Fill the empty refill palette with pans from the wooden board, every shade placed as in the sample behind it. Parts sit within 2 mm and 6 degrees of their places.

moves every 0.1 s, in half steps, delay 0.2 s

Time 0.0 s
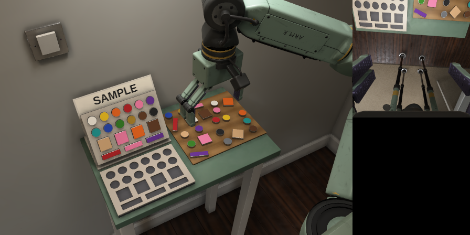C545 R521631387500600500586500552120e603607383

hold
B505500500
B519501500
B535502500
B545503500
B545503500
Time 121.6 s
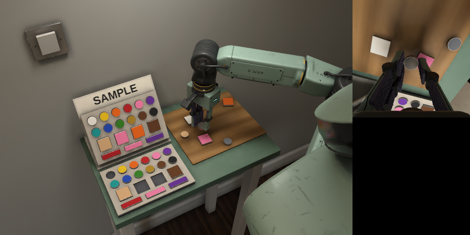C545 R515692431500600500575500434024e601637410

R415500428497482501500
R412500433500482500500
R409500438500482500500
R407500445499482502500
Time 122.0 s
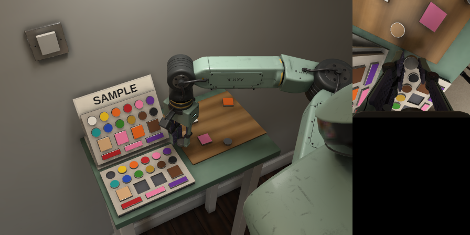C545 R501692417500600500582500443024e591636415

R401500448499482502500
R401500452499482502500
R399500456499482502500
R401502459501482503500
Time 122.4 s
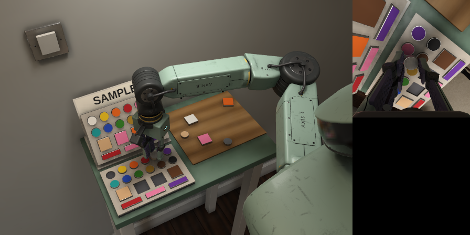C545 R481692406501600500589499454024e570634420

R409506466502486501500
R424510475502488501500
R447514484501490503500
R467516490
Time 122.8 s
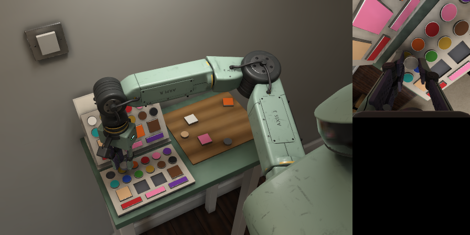C545 R461693397501600500594499465024e548634420

R484510496499498502500
R496504500
hold
hold
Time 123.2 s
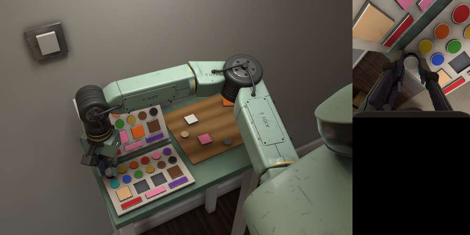C545 R452696394500600500595500470024e540636419

R502506501
R502512501
R502514501
R500512500
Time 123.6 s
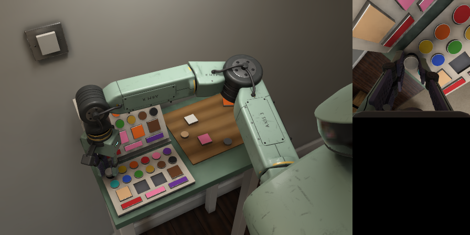C545 R453696395500600500595500470024e540636419

R500510500
R500506500500500500510
R500502500500500500506
hold
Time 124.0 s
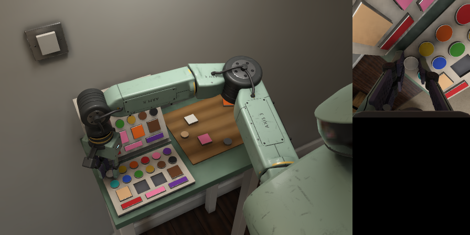C545 R453699395500600500595500470024e540638419

hold
hold
R500492500
R503482499500500500514
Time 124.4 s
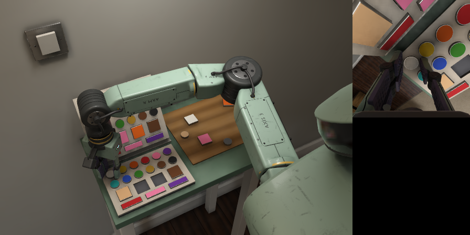C545 R453699395500600500595500470030e540638419

R517474503500498500500
R534474508
R560480516500496500500
R581488523500494500500
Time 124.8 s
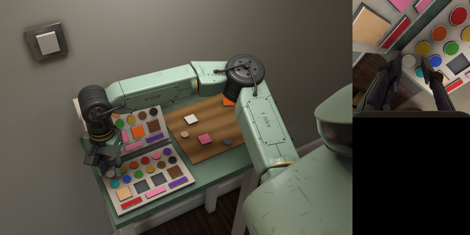C545 R455695395500600500596500471038e541636419

R598496533500492500500
R605498542500492500500e613514505
R607500547499492497500
R604500553499492497500
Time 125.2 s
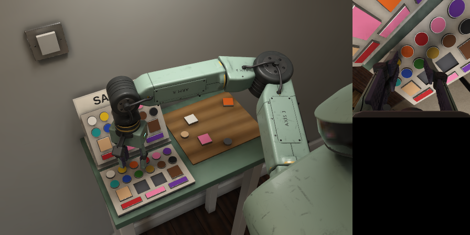C545 R475693401499600500597501476044e564636421

R601502558499492497500
R599502564500492500500
R595502571500490500500
R593500574499490497500
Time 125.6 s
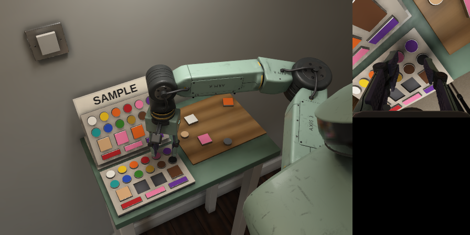C545 R496693413499600500598501481044e587639417

R586500579499492497500
R581500583501492498500
R579500587501492498500
R576500589501492498500
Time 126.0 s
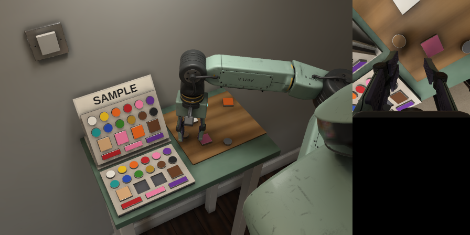C545 R513693427500600499599500487044e600642412

R573500595501492498500
R566500593500492500500
R561500595500492500500
R557502597503492499500
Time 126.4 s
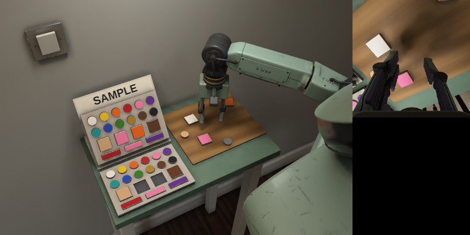C545 R529693446500600499600500493044e609645407

R549508591503494499500
R540512576503494499500
R527514557
R514516536
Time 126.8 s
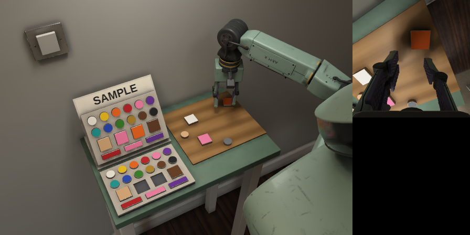C545 R541694466499600499600501499044e609647408

R504510516501498498500
R501504505
hold
hold
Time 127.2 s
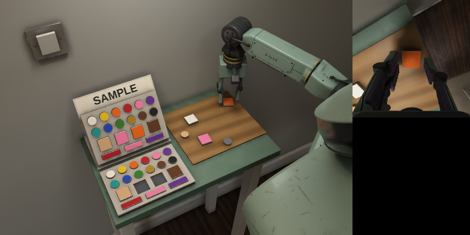C545 R543696471500600499600500500044e607648409

R499508502
R499516502
R498520499
R498516499
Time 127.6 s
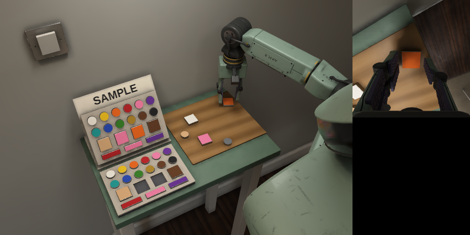C545 R543698471500600500600500500044e607649409

R500508500
hold
R502500501500500500486
hold
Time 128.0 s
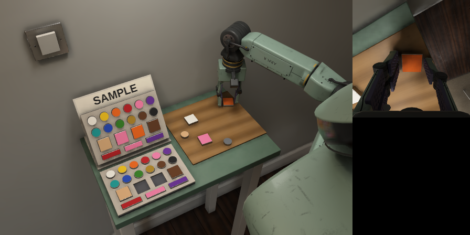C545 R543700471500600500600500500044e607650409

hold
hold
hold
hold
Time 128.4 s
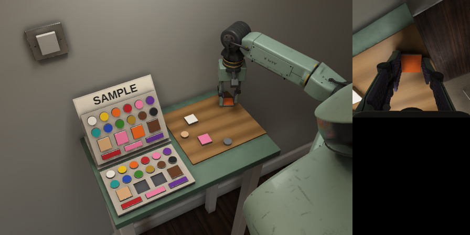C545 R543700471500600500600500500035e608650409

R500498500500500500491
R500488500
R498478496
R490470485500498500500
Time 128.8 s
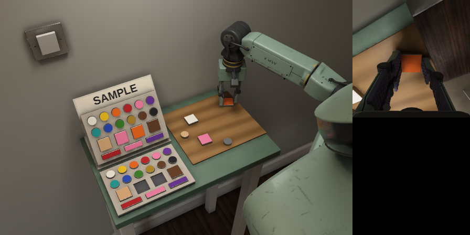C545 R543699471500600500600500500035e607649409

R480470470500494500500
R466476451500490500500
R453484434500488500500
R442492416500486500500
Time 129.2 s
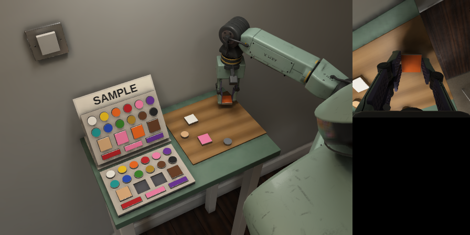C545 R539693466500600500600500504035e608646408

R435496408499484502500
R433498404497484501500
R432500401497484501500
R434502402497484501500
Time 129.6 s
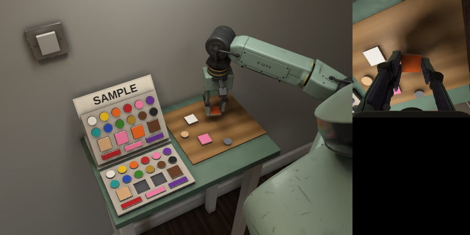C545 R528692450500600501599500513035e608645408

R433500404499484502500
R433500404499484502500
R433500404498484499500
R435500405498484499500
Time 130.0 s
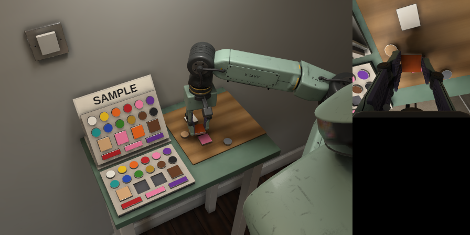C545 R513692427500600501597500526035e601644412

R433500404497482501500
R433500404499482502500
R435500405499484502500
R442506416499486502500
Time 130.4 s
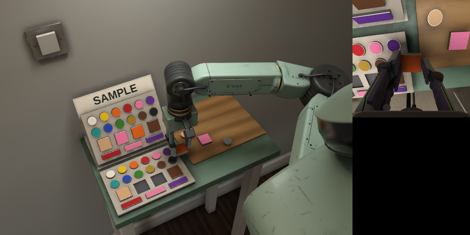C545 R499692408500600500593500538035e588641417

R450512430499488502500
R466516451498492499500
R478514469498494499500
R490508485
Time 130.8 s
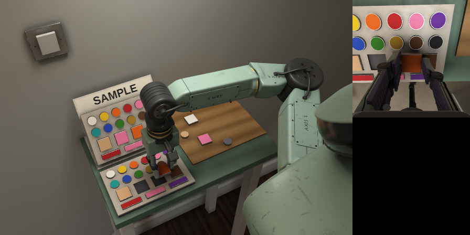C545 R489694394500600500589500545035e577640420

hold
R500500500
hold
R500502500
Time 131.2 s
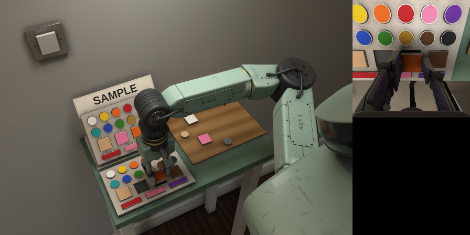C545 R487695391500600500589500547035e572640421

R499506502
R497512501
R497514501500502500500
R500514500
R500510500
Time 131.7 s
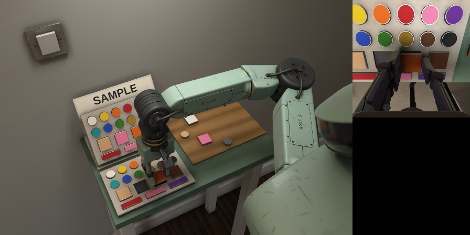C545 R487697391500600500589500547035e572641421

R500506500502500501510
R500502500500500500504
R500498500500500500500
R500492500
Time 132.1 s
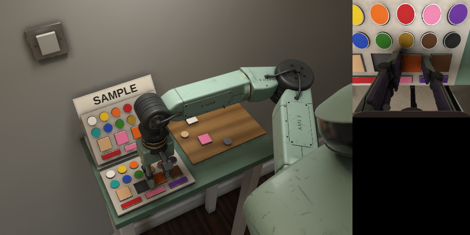C545 R487699391500600500589500546038e572642421

R503482502500500500505
R514474512
R524474527
R540482546500502500500
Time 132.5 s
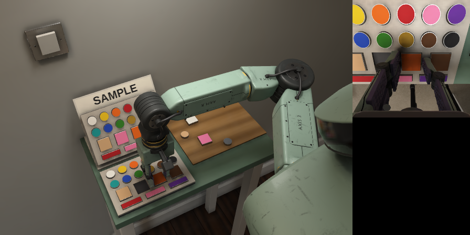C545 R487697391500600500589500546040e572641421

R556490562500504500500
R569496577500506500500
R578498586
R580500590500504500500
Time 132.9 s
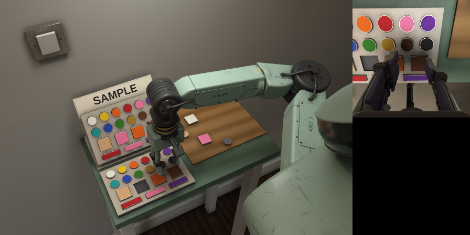C545 R497693402500600500590500544044e588642417

R578502586501504498500
R569506577501506498500
R561512567
R542516547
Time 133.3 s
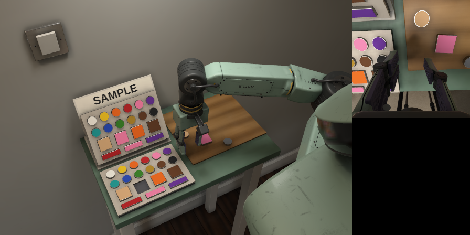C545 R513693420500600500591500541044e604646411

R525516528501502498500
R511510513
R504504505
hold
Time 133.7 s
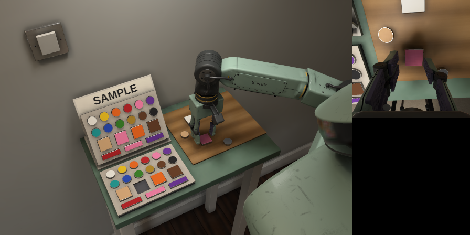C545 R521696428500600499592500540044e608648408

hold
R498508499
R498516499
R498520499
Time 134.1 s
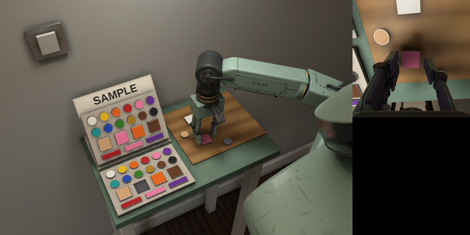C545 R521696429500600500592500539044e608648408

R500516500
hold
hold
hold
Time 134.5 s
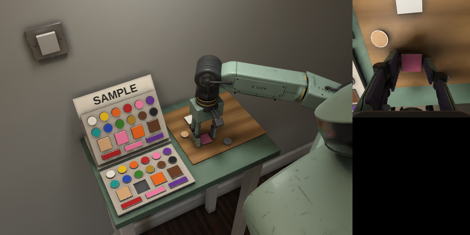C545 R521700428500600500592500539044e608650408

R500500500500500500486
hold
hold
hold
hold
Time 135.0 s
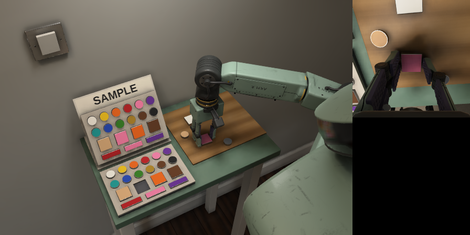C545 R521700428500600500592500539037e608650408

hold
R500494500500500500491
R500482500
R492472493
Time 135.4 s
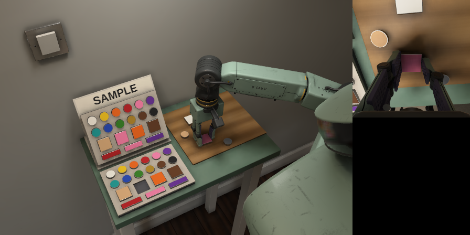C545 R521700428500600500592500539035e608650408

R482470483
R464474466500498500500
R447480449
R430486432500496500500
